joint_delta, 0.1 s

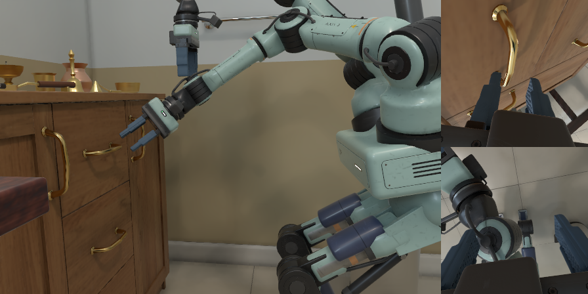R joints -25 28 -3 69 -21 80 23, 419 -93 524, 0 0 -100, 0 -100 0, 94. L joints -61 80 -69 79 -27 22 -12, 544 40 351, 70 46 -55, -62 0 -79, 33. Torso joints 154. Camera 172 863 457, 16 -98 -14, -99 -16 -2

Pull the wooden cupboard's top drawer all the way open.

L561509512430498508486500
